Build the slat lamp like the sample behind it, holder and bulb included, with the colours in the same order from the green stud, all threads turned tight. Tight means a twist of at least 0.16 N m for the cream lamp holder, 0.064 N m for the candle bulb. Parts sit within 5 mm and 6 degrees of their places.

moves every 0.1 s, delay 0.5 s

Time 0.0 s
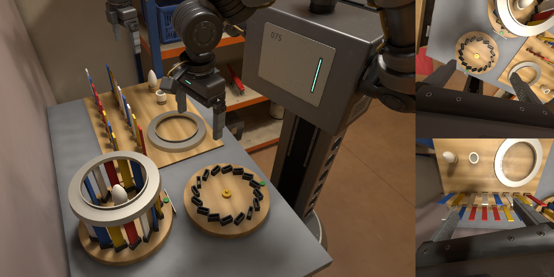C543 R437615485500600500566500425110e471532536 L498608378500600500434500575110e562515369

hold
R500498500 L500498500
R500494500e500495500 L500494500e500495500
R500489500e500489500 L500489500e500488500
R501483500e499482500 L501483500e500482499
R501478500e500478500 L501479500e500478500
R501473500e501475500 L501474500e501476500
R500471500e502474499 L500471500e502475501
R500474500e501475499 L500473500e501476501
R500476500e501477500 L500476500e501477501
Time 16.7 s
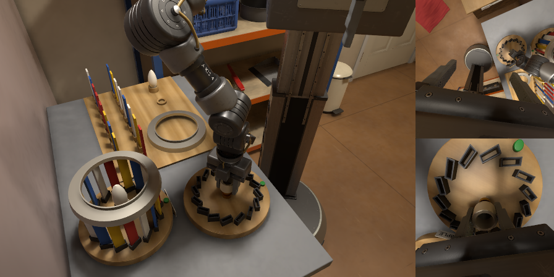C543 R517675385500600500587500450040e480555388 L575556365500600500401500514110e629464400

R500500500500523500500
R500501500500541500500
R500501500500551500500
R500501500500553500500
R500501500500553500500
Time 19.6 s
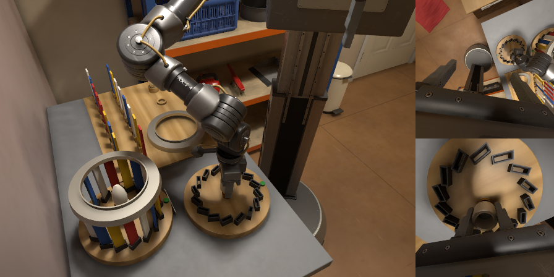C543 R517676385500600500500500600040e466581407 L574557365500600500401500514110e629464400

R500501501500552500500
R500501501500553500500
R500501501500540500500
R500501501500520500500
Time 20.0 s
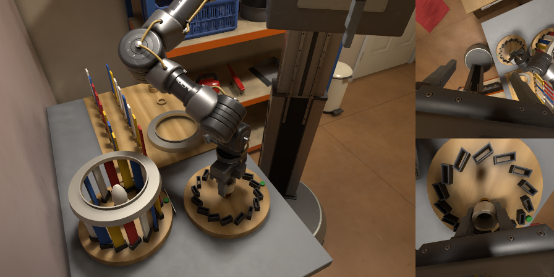C543 R517676385500600500568500574040e466585410 L575557365500600500401500514110e629464400

R500501501500505500500
hold
hold
R500501501500500500510
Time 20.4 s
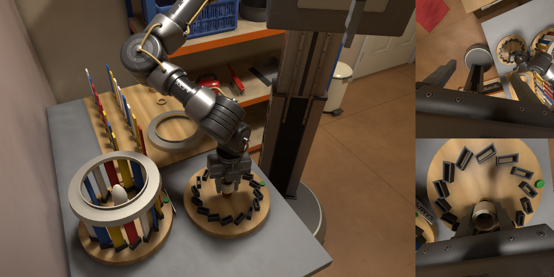C543 R517676385500600500600500509040e466588412 L575557365500600500401500514110e629464400

hold
hold
R500501500500499500500
R501500499500494500500e500495495
R501499499500474500500e499480485
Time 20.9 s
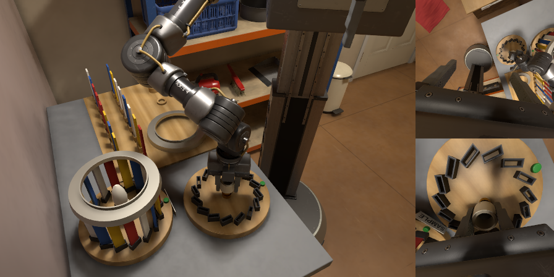C543 R517676385500600500600500491040e467589413 L575557365500600500401500514110e629464400

R500499500500454500500e499475482
R500499500500443500500
R500500501500441500500
R500499500500441500500e502490492
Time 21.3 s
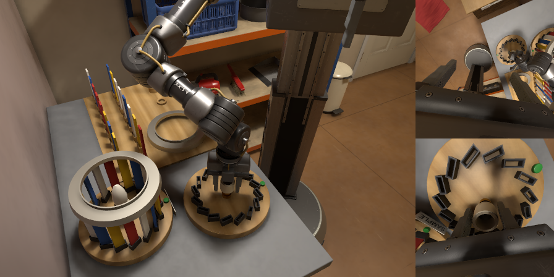C543 R517676385500600500600500491050e467589413 L574557365500600500401500514110e629464400

R500499500500441500500
R500500500500440500500
R500500500500441500500
R500500500500441500500
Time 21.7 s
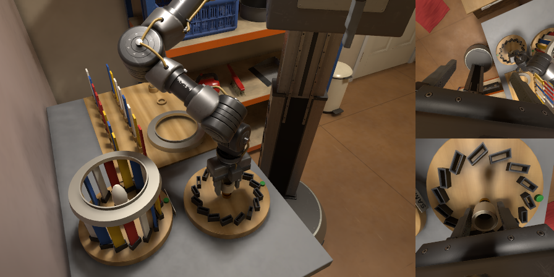C543 R517676385500600500586500552050e466582408 L575557365500600500401500514110e629464400

R501500499500441500500
R500500500500441500500
R500499500500441500500
R500499500500441500500
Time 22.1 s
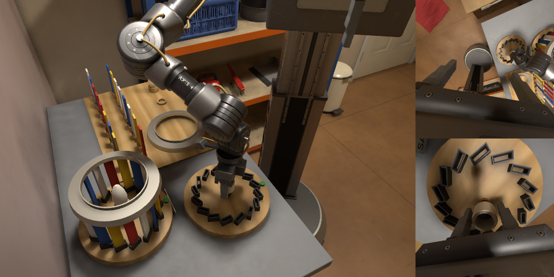C543 R517676385500600500519500598050e467578405 L574557365500600500401500514110e629464401

R501500499500441500500e505489491
R500500500500441500500
R500500500500441500500
R500500500500440500500
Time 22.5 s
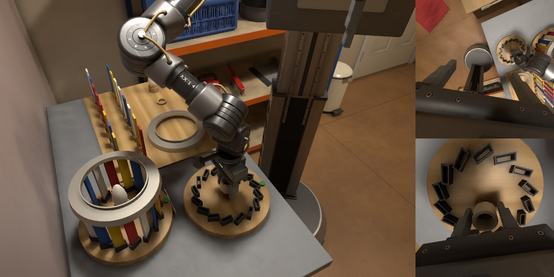C543 R517676385500600500441500581050e467575403 L574557365500600500401500514110e629464401

R500500499500441500500e507488490
R500500500500441500500
R500499500500441500500
R500499500500441500500e503497497
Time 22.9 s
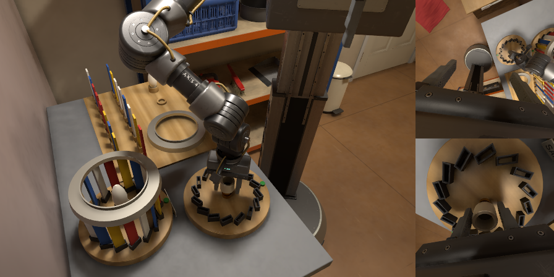C543 R517676385500600500401500511050e469571400 L574557365500600500401500514110e629464400

R500499500500446500500
R500500501500466500500
R500500500
R500500500500498500500
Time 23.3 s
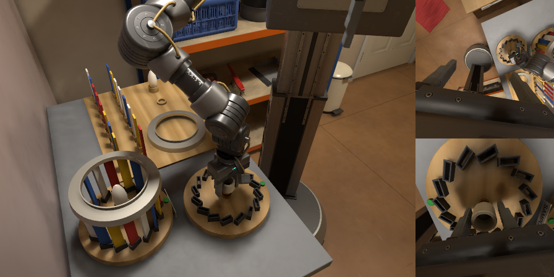C543 R517676385500600500425500434050e471567396 L574557365500600500401500514110e629464400

R500500500500500500482
hold
hold
hold
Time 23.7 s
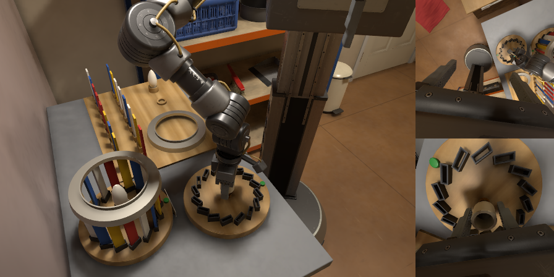C543 R517676385500600500476500403050e472565395 L574557365500600500401500514110e629464401

R500500499500506500500
R500500499500525500500
R500500499500545500500
R500500499500557500500
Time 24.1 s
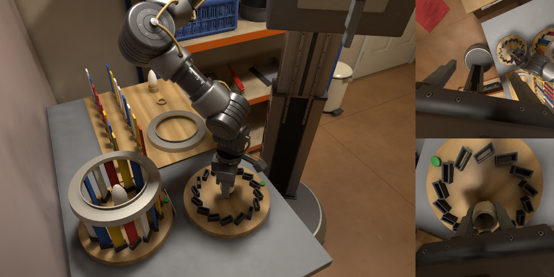C543 R517676385500600500477500403040e472565395 L575557365500600500401500514110e629464401

R500500499500560500500
R500500499500559500500
R500500499500558500500
R500500499500559500500e497509507
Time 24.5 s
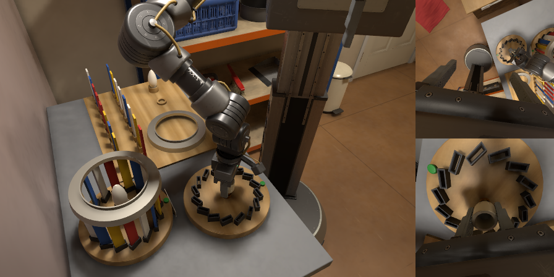C543 R517676385500600500457500410040e471566396 L574557365500600500401500514110e629464401

R500500499500559500500
R500500499500559500500
R500500499500559500500
R499500499500559500500
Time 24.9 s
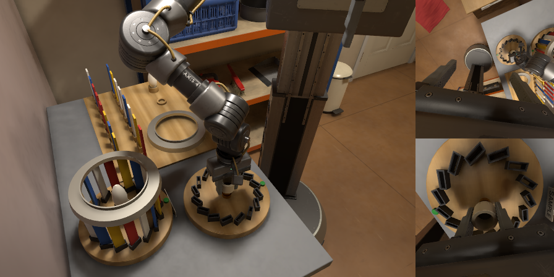C543 R517676385500600500405500470040e469571399 L574557365500600500401500514110e629464401

R499500499500558500500e499508505
R499500499500558501500
R499500499500559501500
R499500499500559500500
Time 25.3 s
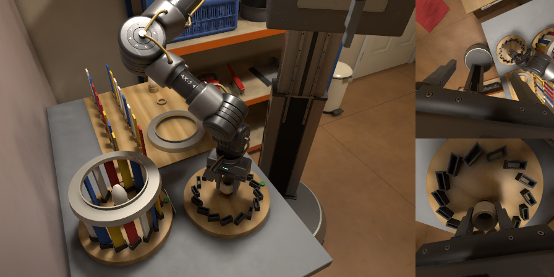C543 R517676385500600500413500550040e467575402 L574557365500600500401500514110e629464400

R499500499500558500500
R499500499500558501500e501507504
R499500499500559500500
R499500499500559500500
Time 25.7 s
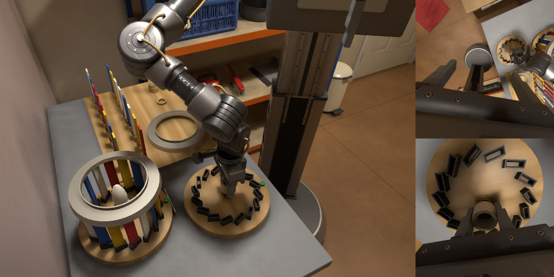C543 R517676385500600500477500597040e467579405 L575557365500600500401500514110e629464401

R500500499500559500500e501503501
R500500499500559500500e501499498
R500500499500559500500
R500500499500559500500
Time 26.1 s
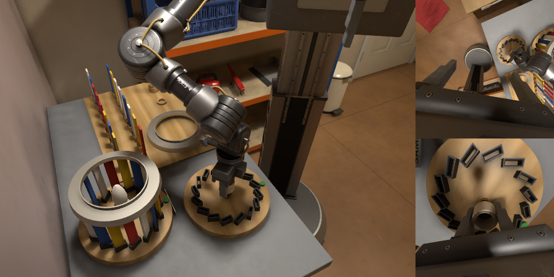C543 R517676385500600500555500583040e466583408 L575556365500600500401500514110e629464401

R500500499500554500500
R500500499500534500500
R500500499500513500500
hold
